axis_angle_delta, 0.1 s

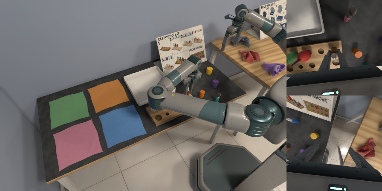R 611 -340 998, 0 0 -100, 0 -100 0, 128. L 522 141 867, 0 0 -100, -16 -99 0, 27. Base. Camera -34 849 1810, 56 -35 -75, -56 -83 -4

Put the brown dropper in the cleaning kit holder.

right position: 0.0 0.0 0.0; rotation: -0.42 -0.83 -0.36 0.1
left position: 0.0 0.0 -0.7; gripper: 2.3
